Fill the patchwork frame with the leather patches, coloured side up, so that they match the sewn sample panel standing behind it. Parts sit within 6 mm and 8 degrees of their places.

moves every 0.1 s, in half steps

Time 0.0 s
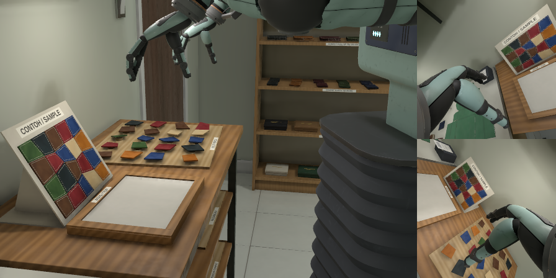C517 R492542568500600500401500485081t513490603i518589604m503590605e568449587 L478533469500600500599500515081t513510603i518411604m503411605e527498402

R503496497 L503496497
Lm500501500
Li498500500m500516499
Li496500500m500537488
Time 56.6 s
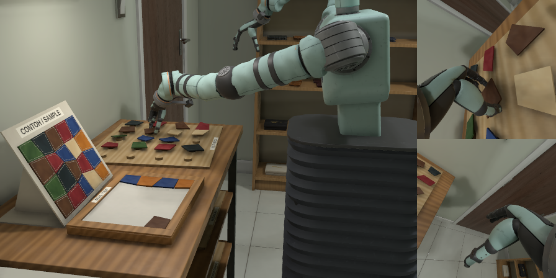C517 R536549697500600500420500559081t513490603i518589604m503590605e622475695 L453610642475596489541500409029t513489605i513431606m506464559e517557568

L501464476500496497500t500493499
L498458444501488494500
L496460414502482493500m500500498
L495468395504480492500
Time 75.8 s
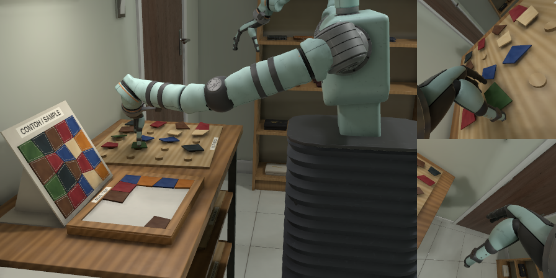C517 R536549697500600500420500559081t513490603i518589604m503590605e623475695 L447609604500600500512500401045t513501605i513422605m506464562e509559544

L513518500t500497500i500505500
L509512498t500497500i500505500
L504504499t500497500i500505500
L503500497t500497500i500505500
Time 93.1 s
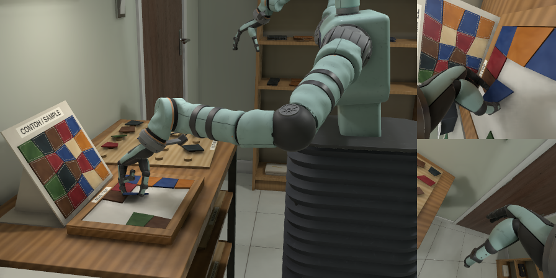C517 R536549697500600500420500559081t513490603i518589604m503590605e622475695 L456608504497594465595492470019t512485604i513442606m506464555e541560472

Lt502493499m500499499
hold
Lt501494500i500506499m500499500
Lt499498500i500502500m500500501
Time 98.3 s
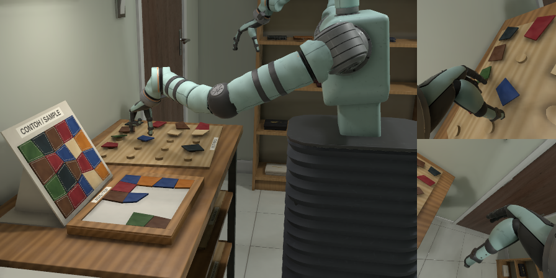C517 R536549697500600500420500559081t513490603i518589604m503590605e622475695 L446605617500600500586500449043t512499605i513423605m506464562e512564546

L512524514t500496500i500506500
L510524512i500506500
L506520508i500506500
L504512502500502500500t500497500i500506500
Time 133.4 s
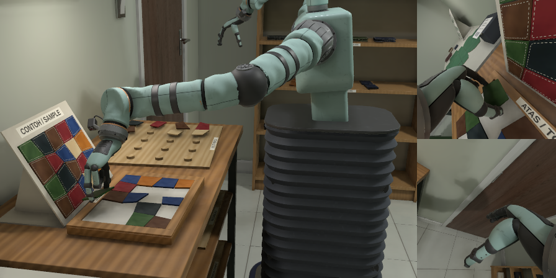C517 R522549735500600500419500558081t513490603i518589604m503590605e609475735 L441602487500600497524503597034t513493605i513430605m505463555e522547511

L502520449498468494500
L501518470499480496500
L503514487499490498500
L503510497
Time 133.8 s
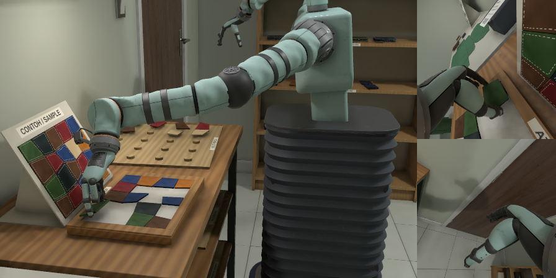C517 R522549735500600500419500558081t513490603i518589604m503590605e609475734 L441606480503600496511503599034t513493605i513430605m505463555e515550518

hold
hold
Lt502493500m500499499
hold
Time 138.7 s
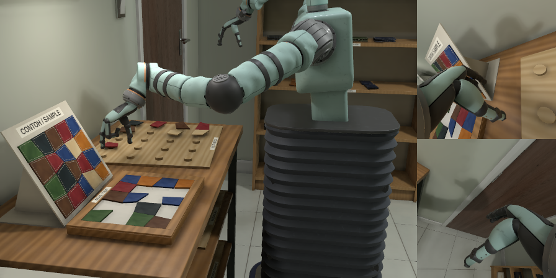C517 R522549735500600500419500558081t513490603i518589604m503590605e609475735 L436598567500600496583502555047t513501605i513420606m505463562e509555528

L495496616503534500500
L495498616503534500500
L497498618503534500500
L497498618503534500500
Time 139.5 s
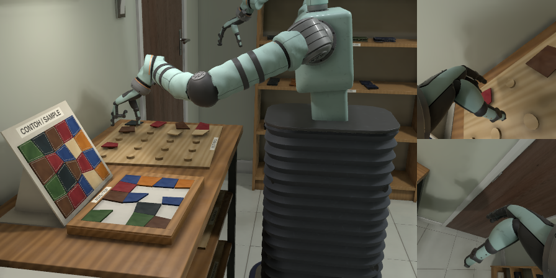C517 R522549735500600500419500558081t513490603i518589604m503590605e609475735 L434599620500600498600501506047t513501605i513420606m505463562e498558559

L495504616503534500500
L495506616503534500500
L494508614503534500500
L496510605503532500500
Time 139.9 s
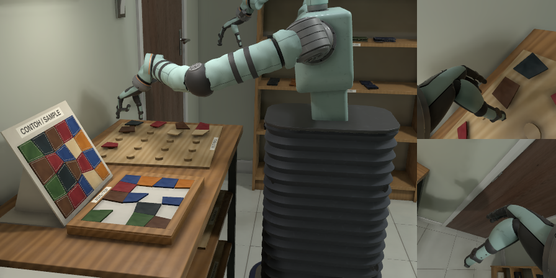C517 R522549735500600500419500558081t513490603i518589604m503590605e609475735 L432601647500600499598500479047t513501605i513420606m505463562e496556579

L497512586503526500500
L497512562501518502500
L500512537501512502500
L500510518503508500500
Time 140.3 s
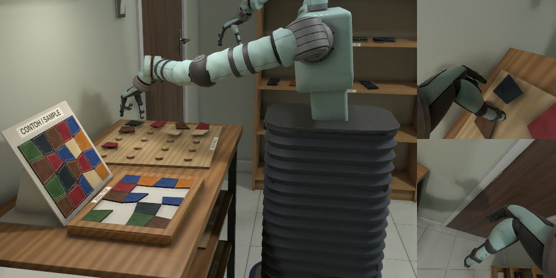C517 R522549735500600500419500558081t513490603i518589604m503590605e609475735 L432604662500600499593500464047t513501605i513420606m505463562e499553595

L499506506
hold
L503498497
hold
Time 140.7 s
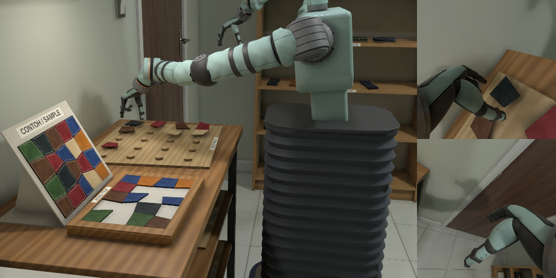C517 R522549735500600500419500558081t513490603i518589604m503590605e609475735 L431605664500600500593500463047t513501605i513420606m505463562e499553596

hold
hold
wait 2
L502496493
hold
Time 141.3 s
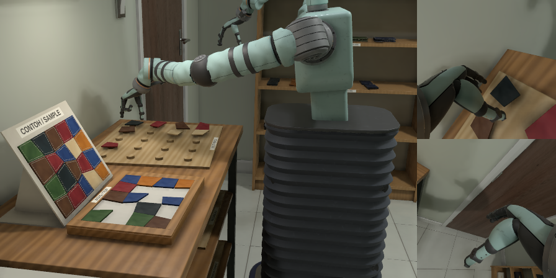C517 R522549735500600500419500558081t513490603i518589604m503590605e609475735 L431605663500600500593500463047t513501605i513420606m505463562e499553596

hold
L504510505
L506524513t500496500i500504500
L507524512498500501500
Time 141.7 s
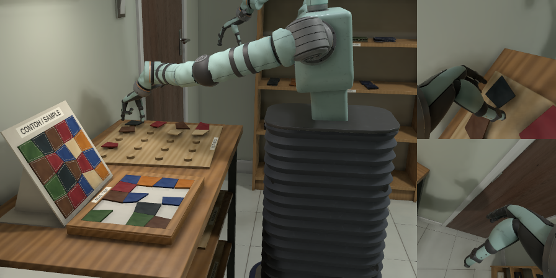C517 R522549735500600500419500558081t513490603i518589604m503590605e609475735 L432609665500600500593500463044t513499605i513422606m505463562e501554599

L506518508
L505512503t500497500i500503500
L503504497t500497500i500503500
Li500504500
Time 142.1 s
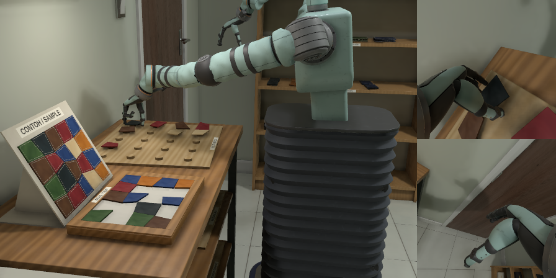C517 R522549735500600500419500558081t513490603i518589604m503590605e609475735 L432612666500600499593500463038t513496605i513426606m505463562e502554602

Lt499497500i500503500
Lt500497500i500504500
Lt500497500i500504500
Lt500497500i500504500
L503496497t500497500i500504500
Lt500497500i500505500
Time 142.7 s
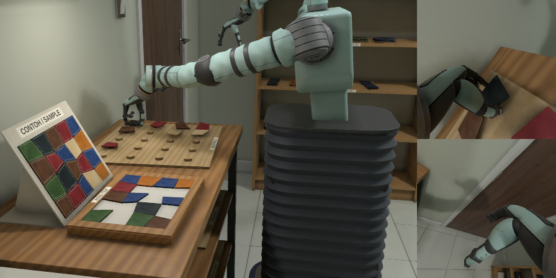C517 R522549735500600500419500558081t513490603i518589604m503590605e609475735 L432612666500600499593500463032t513492605i513432606m505463562e502554602

Lt500501500i500500499
Lt500497500i500504500m500500499
Lt500494499i500506499m500500497
hold
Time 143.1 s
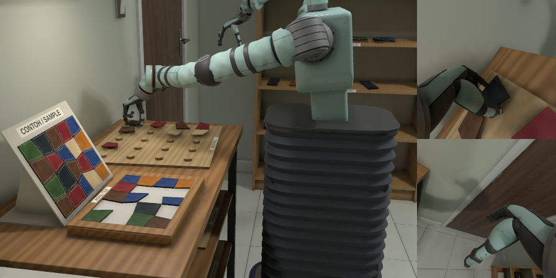C517 R522549735500600500419500558081t513490603i518589604m503590605e609475735 L432612666500600499593500463030t513491605i513433605m505463561e502554602

L503488497t500492499i501507499m500500497
L503474495t500492500m500500497
L504464473500498500500i501507500
L506460435498498501500m500500497e470508411
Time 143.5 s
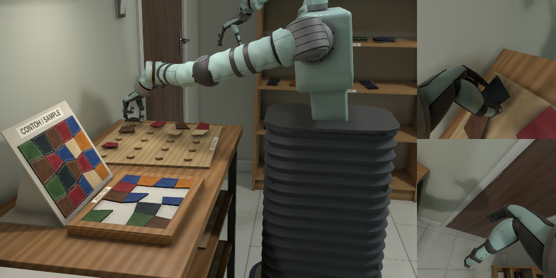C517 R522549735500600500419500558081t513490603i518589604m503590605e609475735 L432608664500600499593500464029t513490605i513434605m505463558e500554597

L507462405496500501500e470510387
L509470386496498501500e481512380
L509478377496498501500m500500498e494510380
L509482377494498502500e503504385
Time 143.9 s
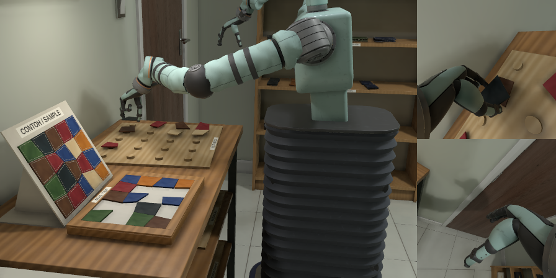C517 R522549735500600500419500558081t513490603i518589604m503590605e609475734 L434601641498600497594501465029t513490605i513434606m505463555e496557570

L509484377494498502500e511498392
L508488376494498499500
L507490374493498501500
L508492373494498502500
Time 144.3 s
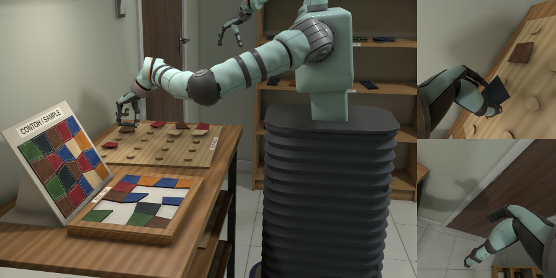C517 R522549735500600500419500558081t513490603i518589604m503590605e609475734 L435599614496600492594501466029t513490605i513434606m505463554e500556546

L508492376494498502500
L508494376493498501500
L508494376
L509496377496498501500
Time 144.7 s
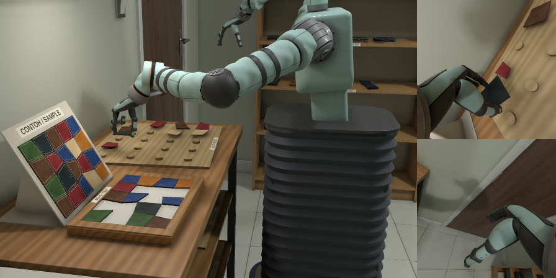C517 R522549735500600500419500558081t513490603i518589604m503590605e609475734 L437598586494599488594502467029t513490605i513434606m505463554e509552526

L509498377494498502500
L508498379494498502500
L508498379494498502500
L508500379494498502500e547458453
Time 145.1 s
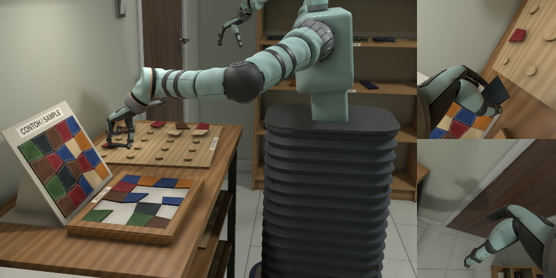C517 R522549735500600500419500558081t513490603i518589604m503590605e609475735 L439598558492598484595502468029t513490605i513434606m505463554e521545512

L508500379494498502500
L509502380494498502500
L509504380493498501500
L508504379493498501500
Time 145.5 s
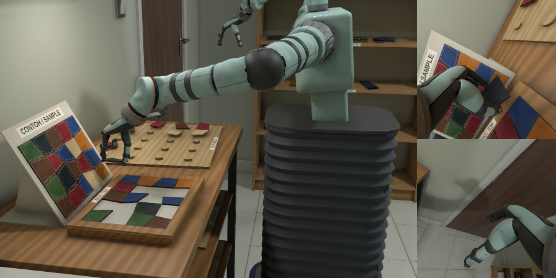C517 R522549735500600500419500558081t513490603i518589604m503590605e609475735 L440599531491598480595502469029t513490605i513434606m505463554e531536504

L508506379493498504500
L509510380493498504500
L510512390494498502500
L507514405496498501500
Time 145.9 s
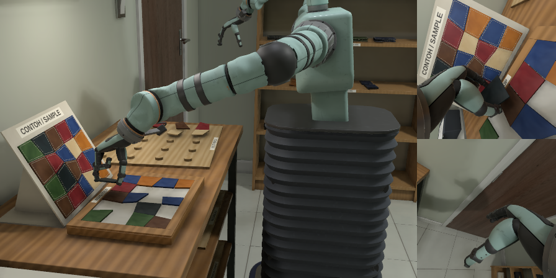C517 R522549735500600500419500558081t513490603i518589604m503590605e609475735 L442602504490596475595503470029t513490605i513434606m505463554e536533501

L505516428496498501500
L504516452
L504512473497500503500
L504508489
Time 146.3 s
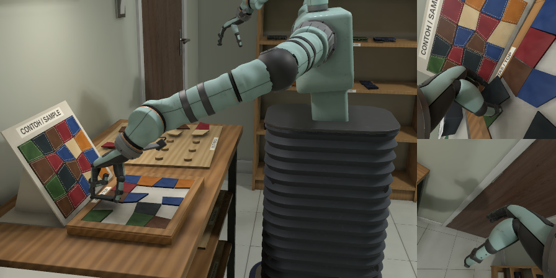C517 R522549735500600500419500558081t513490603i518589604m503590605e609475735 L442606492489596474596503471029t513490605i513434606m505463554e536537501

L503502497
hold
hold
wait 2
L501496504
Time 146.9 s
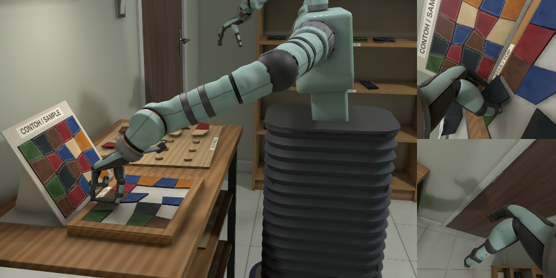C517 R522549735500600500419500558081t513490603i518589604m503590605e609475735 L442607492489596473596503471029t513490605i513434606m505463554e536537501

hold
L501496504t501493499
hold
hold
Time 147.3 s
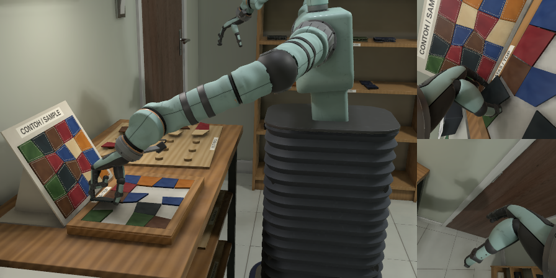C517 R522549735500600500419500558081t513490603i518589604m503590605e609475735 L442607492489596473596503471029t513490604i513434606m505463554e536537501

L507500499506500498500
L512504498512500498500
L509504498
L504504499
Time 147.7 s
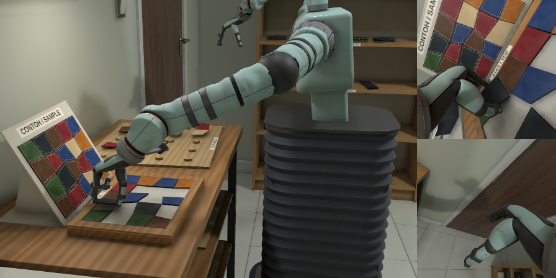C517 R522549735500600500419500558081t513490603i518589604m503590605e609475735 L444608492490597478596504471029t513490604i513434606m505463554e537539501

L500500503
L498498507
L499496508
hold
